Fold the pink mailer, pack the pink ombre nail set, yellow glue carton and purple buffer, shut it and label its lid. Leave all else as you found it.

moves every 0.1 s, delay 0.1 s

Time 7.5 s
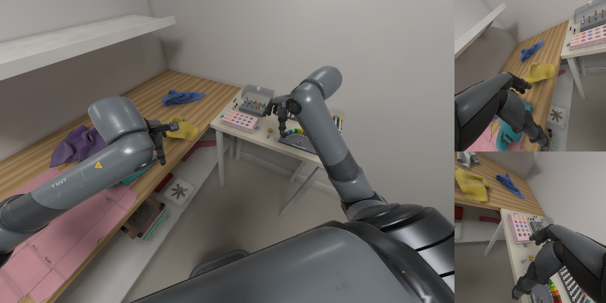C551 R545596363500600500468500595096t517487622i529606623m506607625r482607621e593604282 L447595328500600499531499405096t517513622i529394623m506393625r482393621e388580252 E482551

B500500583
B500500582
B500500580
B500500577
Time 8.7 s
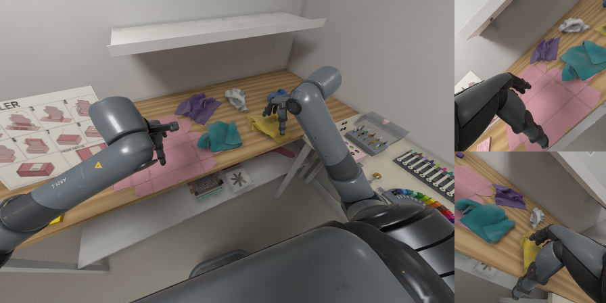C551 R545596363500600500468500595096t517487622i529606623m506607625r482607621e594604282 L447595328500600499531499405096t517513622i529394623m506393625r482393621e388580252 E482551

B500500520
R501500500 B500500512
R502500500 L501500501
hold
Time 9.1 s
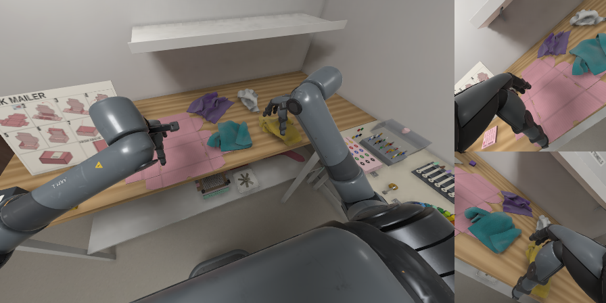C551 R546596363500600500468500595096t517487622i529606623m506607625r482607621e594604282 L447595328500600499531499405096t517513622i529394623m506393625r482393621e388580252 E482551

hold
hold
hold
E504499
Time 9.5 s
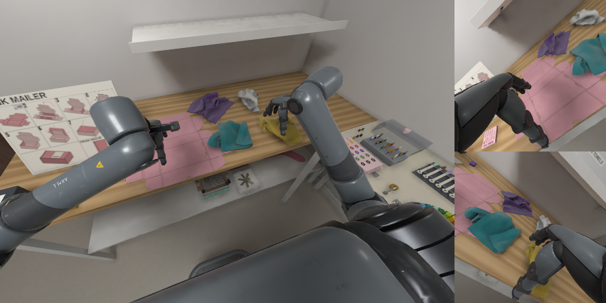C551 R546596363500600500468500595096t517487622i529606623m506607625r482607621e594604282 L447595328500600499531499405096t517513622i529394623m506393625r482393621e388580252 E482551

E523494
E548487
E567482
E566482
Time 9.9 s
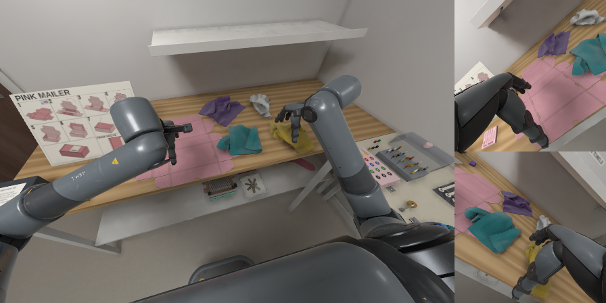C549 R561597356500600500479500598096t517487622i529606623m506607625r482607621e599605270 L459596333500600499520499402096t517513622i529394623m506393625r482393621e392580265 E489549

E545488
hold
hold
hold
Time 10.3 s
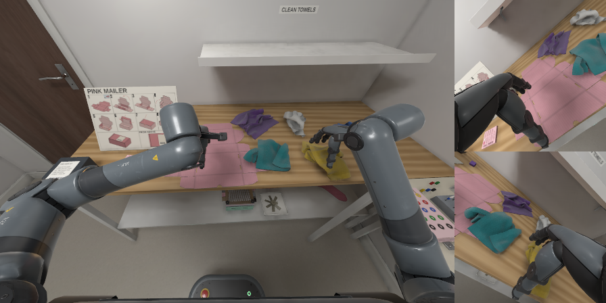C546 R584598342500600500498500600096t517487622i529606623m506607625r482607621e605606250 L480597339499600499501499400096t517513622i529394623m506393625r482393621e401581285 E500546

hold
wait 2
R495503508500494500500
R489507516500487500500
R486509520500483500500
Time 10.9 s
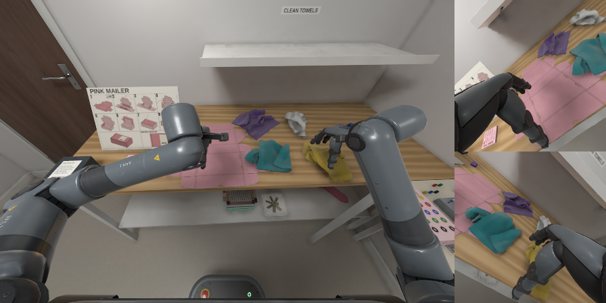C546 R584599343500600500495500600096t517487622i529606623m506607625r482607621e605606251 L481597339499600499501499400096t517513622i529394623m506393625r482393621e401582285 E500546

R485509522500482500500
R485509522501482500500
R485510522501482500500
R485510522500482500500
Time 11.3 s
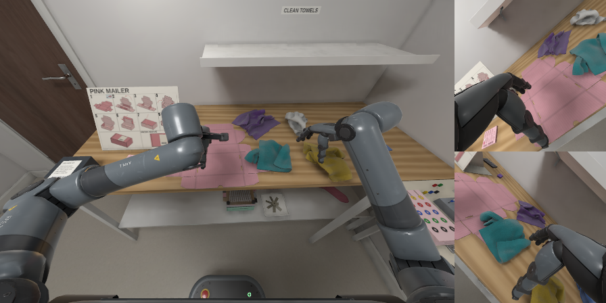C546 R578603352500600500469500595096t517487622i529606623m506607625r482607621e605604257 L481597339499600499501499400096t517513622i529394623m506393625r482393621e401582285 E500546

R485510522500482500500
R485509522500482500500
R485509522501482501500
R485509522501482501500
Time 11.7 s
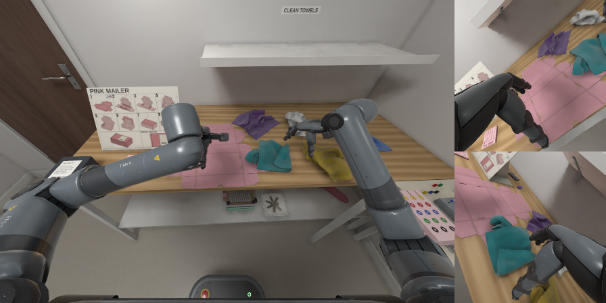C546 R571607361501600499444501583096t517487622i529606623m506607625r482607621e603601266 L481597339499600499501499400096t517513622i529394623m506393625r482393621e401581285 E500546

R485510522500482500500
R484510523500481500500
R484510522500482500500
R485509522501482500500
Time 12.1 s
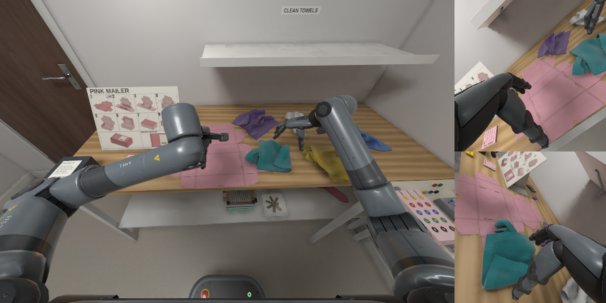C546 R564611371500600499423501564096t517487622i529606623m506607625r482607621e599596277 L481597339499600499501499400096t517513622i529394623m506393625r482393621e401582285 E500546

R485509522501482500500
R485509522501482500500
R485510522500482500500
R485512522500482500500
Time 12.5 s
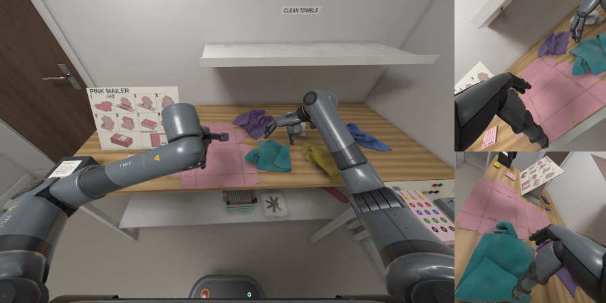C546 R558616381500600500409500541096t517487622i529606623m506607625r482607621e591590289 L481597339499600499501499400096t517513622i529394623m506393625r482393621e401582285 E500546

R486514520500484500500
R491518512501490500500
R496521505501496500500
R500521501
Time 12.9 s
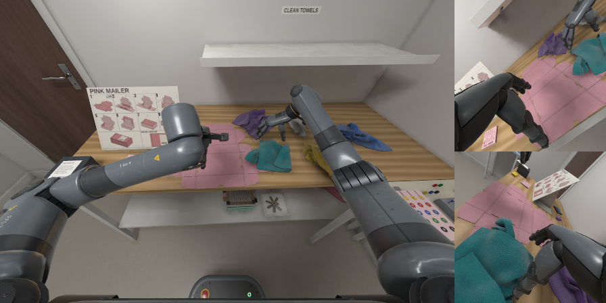C546 R552622388500600499402500520096t517487622i529606623m506607625r482607621e581581299 L481597339499600499501499400096t517513622i529394623m506393625r482393621e401581285 E500546

R501520500
R501520500500500500500
R500518500
R500511500
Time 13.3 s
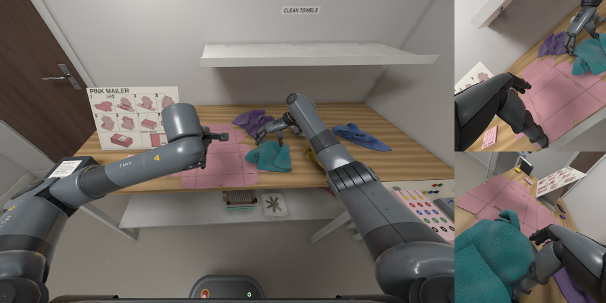C546 R552631389500600500402500519096t517487622i529606623m506607625r482607621e578582300 L481597339499600499501499400096t517513622i529394623m506393625r482393621e401582285 E500546

hold
hold
hold
hold
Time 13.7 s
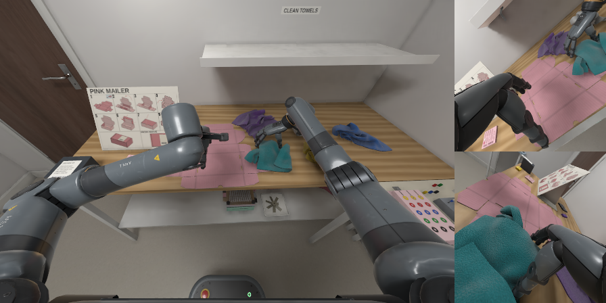C546 R552634389500600500402500519096t517487622i529606623m506607625r482607621e577583300 L481597339499600499501499400096t517513622i529394623m506393625r482393621e401582285 E500546

R500501500t500503501i500498501m500497500r500497500
R500502500t500508502i499492501m500492500r501492500
R500503500t500512502i499489501m500488500r501488500
R499503500i499488500m500488500r501488500
R499503500t500512501i499489500m500488500r501488500
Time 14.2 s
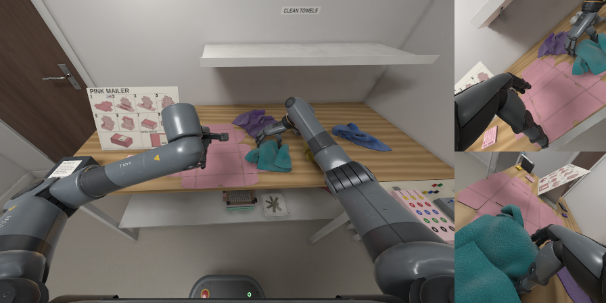C546 R552634389500600500402500519087t517493623i528596625m506597625r483597621e577583300 L481597339499600499501499400096t517513622i529394623m506393625r482393621e401582285 E500546

R499504500t500513500i499488500m500488500r501488500
Rt500512500i499489500m500488500r501489500
Rt500512500i500495500m500495500r500495500
Rt500508501i500499500m500499500r500496500
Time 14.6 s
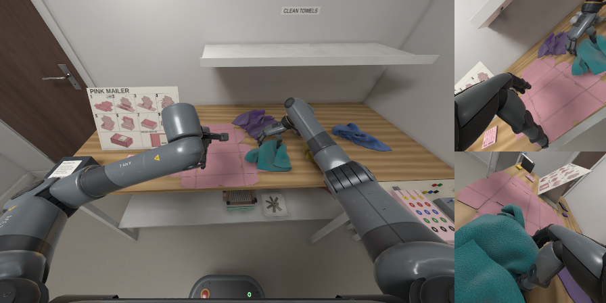C546 R552635389501600500402501519063t516503623i527582625m506583625r484582621e577583300 L481597339499600499501499400096t517513622i529394623m506393625r482393621e401582285 E500546

Rt501507501i500497500m500499500r500494500
Rt501511500i500494499m500497499
Rt501515499i499492499m500495499
Rt501515499i500493499r500498500
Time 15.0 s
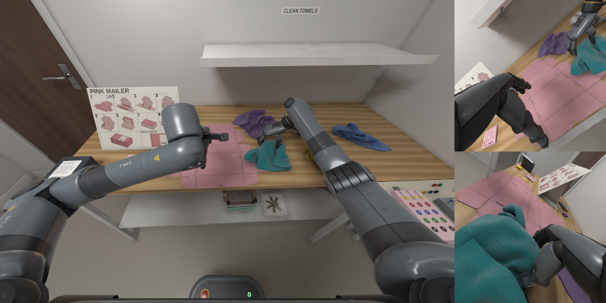C546 R552635389501600500402501519055t516508624i526578624m506581624r485577621e577583300 L481597339499600499501499400096t517513622i529394623m506393625r482393621e401582285 E500546

Rt501514499i499493500m500495500r500496500
Rt501509499m500495500r501494500
Rt501505500m500495500r501494500
Ri500497500m500496500r500494500
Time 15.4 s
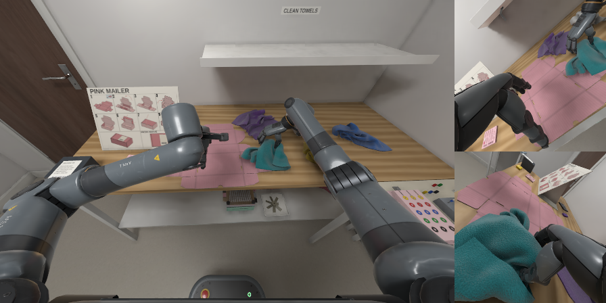C546 R552635389501600500402501519039t517518623i526572624m506575624r485572621e577583300 L481597339499600499501499400096t517513622i529394623m506393625r482393621e401582285 E500546

Rt501502500
Rr500497500
Rt500502500r500498500
Rt500501500i500499500r500498500
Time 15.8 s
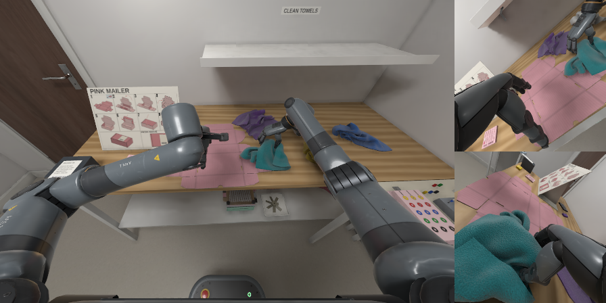C546 R552635389500600500402500519038t516517623i526570624m506572624r486567621e577583300 L481597339499600499501499400096t517513622i529394623m506393625r482393621e401582285 E500546

hold
Rt501504500i500498500m500498500
Rt501510499i500495499m500497500
Rt501516498i499492499m500495500
Rt501517497i499492498r500498500
R500498499t502515497i499492498m500496499r500497500
R501488498500502500500t502512498i499492499m500495499r500496500
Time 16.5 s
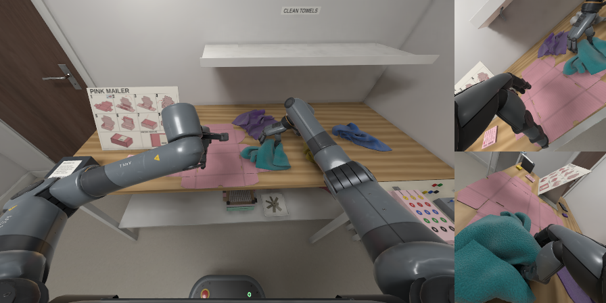C546 R552635389500600500402500519026t516524623i525566624m506568624r486566621e577583300 L481597339499600499501499400096t517513622i529394623m506393625r482393621e401582285 E500546

R502478498500503500500r500496499
R503472498500504501500t501509499
R505470498500507501500t501511498i499492498m500495499r500496500
R508470498500510500500i499491498r500496500
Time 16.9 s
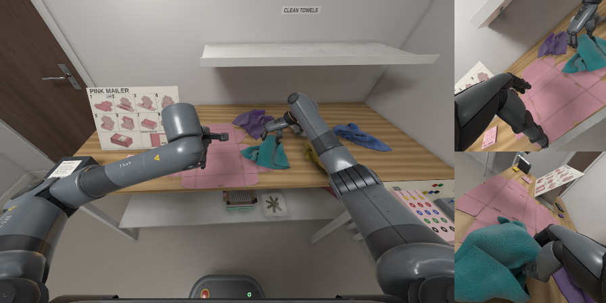C546 R553626388500600500403500523020t517528622i525563624m506565624r486562621e580583298 L481597339499600499501499400096t517513622i529394623m506393625r482393621e401581285 E500546

R512472499500512500500t502512497m500495499r500496500
R512474499500513500500i499491498m500495499r500496499
R510480499500511500500t502513497
R505489499i499491498m500495499
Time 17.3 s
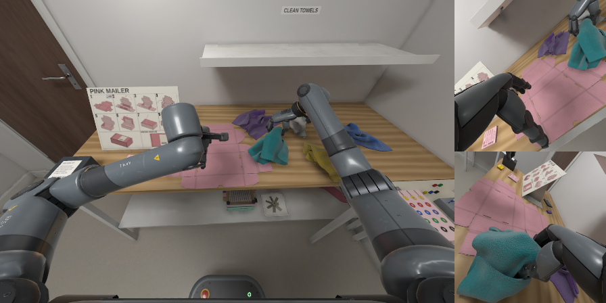C546 R557614388500600500408500539018t515528623i525562624m506563624r486560622e586584295 L481597339500600499501499400096t517513622i529394623m506393625r482393621e401581285 E500546

Ri499491497r500497499
Rt503514497m500495499r500496499
Ri499490497
R500500500500501500500t504515496i499491497
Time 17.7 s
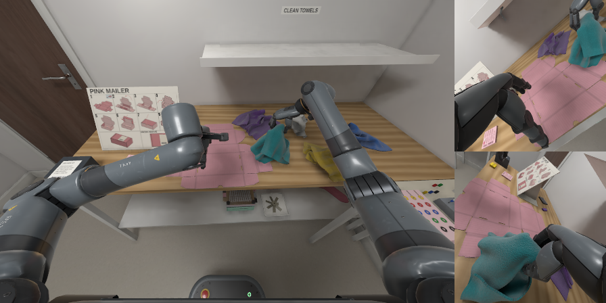C546 R558612387500600500410500543017t515528623i525561624m506562624r486559621e588584294 L481597339500600499501499400096t517513622i529394623m506393625r482393621e401582285 E500546

Rm500495498
Ri499490497r500496499
hold
hold
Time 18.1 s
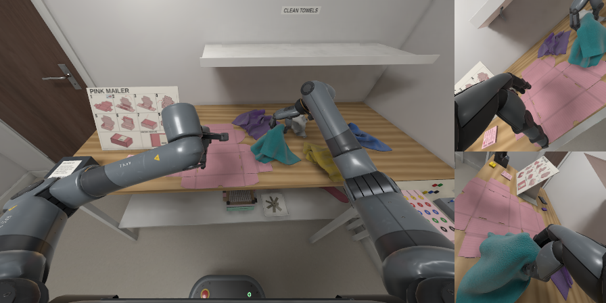C546 R558612387500600500410500544017t515528623i525561625m506561624r486559622e588585294 L481597339499600499501499400096t517513622i529394623m506393625r482393621e401582285 E500546

hold
hold
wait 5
R501497500500501500500
R505487502500506500500
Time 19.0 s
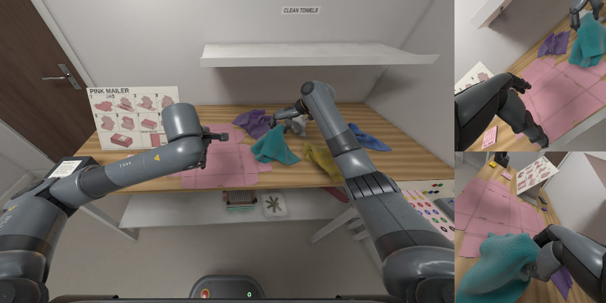C546 R558612387500600500410500544017t515528623i525561625m506561624r486558622e588585294 L481597339499600499501499400096t517513622i529394623m506393625r482393621e401582285 E500546

R510475505500512500500
R513470507500516500500
R514470508500518500500
R514476510500518500500t504516496
